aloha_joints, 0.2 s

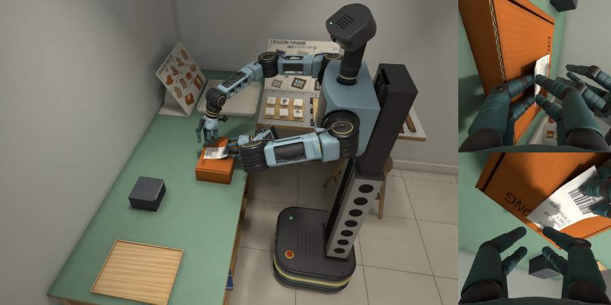R joints 84 17 -95 71 83 -62 -81, 592 -11 123, 23 24 -94, -72 70 0, 24, tips 19 -20 131, 19 20 131, -19 20 131, -19 -20 131. L joints 79 15 -117 110 12 -86 -64, 487 3 94, 84 -2 -54, 54 -1 84, 0, tips 19 7 130, 19 -5 130, -19 -4 131, -19 7 130. Torso joints 703. Base. Camera 271 984 1027, 15 -71 -68, -98 -18 -3
[1.376, 0.256, -2.049, 1.924, 0.207, -1.508, -1.118, 0.00, 0.019, 0.007, 0.130, 0.019, -0.005, 0.130, -0.019, -0.004, 0.131, -0.019, 0.007, 0.130, 1.458, 0.304, -1.655, 1.239, 1.453, -1.083, -1.407, 0.21, 0.019, -0.020, 0.131, 0.019, 0.020, 0.131, -0.019, 0.020, 0.131, -0.019, -0.020, 0.131, 0.703, 0.000, 0.000, 0.000]

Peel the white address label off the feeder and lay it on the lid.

[1.377, 0.257, -2.050, 1.926, 0.206, -1.505, -1.118, 0.00, 0.019, -0.003, 0.126, 0.019, 0.009, 0.123, -0.019, 0.009, 0.123, -0.019, -0.007, 0.123, 1.416, 0.232, -1.674, 1.191, 1.409, -1.042, -1.368, 0.22, 0.019, -0.020, 0.131, 0.019, 0.020, 0.131, -0.019, 0.020, 0.131, -0.019, -0.021, 0.131, 0.703, 0.000, 0.000, 0.000]
